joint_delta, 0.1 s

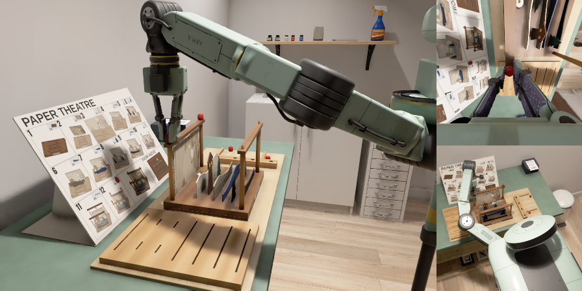R joints -52 110 76 73 74 109 64, 775 125 1023, -1 0 -100, -100 0 1, 15. Torso joints 590. Base. Camera 466 799 1229, 26 -92 -31, -96 -27 0

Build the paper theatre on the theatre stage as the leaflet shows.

R496494503508503494498490 B500500500
